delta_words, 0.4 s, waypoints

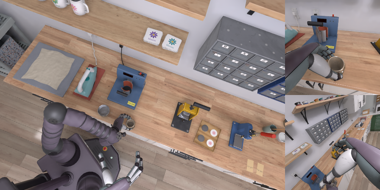R -28 646 -11, 0 57 82, 100 -1 1, 114, tips 15 -24 137, 21 109 141, 4 109 141, -13 110 136, -28 111 118. L 12 1216 197, 60 80 5, 9 0 -100, 60, tips 20 -8 144, 22 -84 142, 3 -83 143, -13 -97 136, -27 -100 121. Camera 1302, 8 94 33, 100 -9 0

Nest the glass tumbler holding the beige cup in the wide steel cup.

R left 1 tipaway 0 L left 86 up 58 away 44 ccw 28 close 14t501468496i500515498m501514498r500500500l500501500
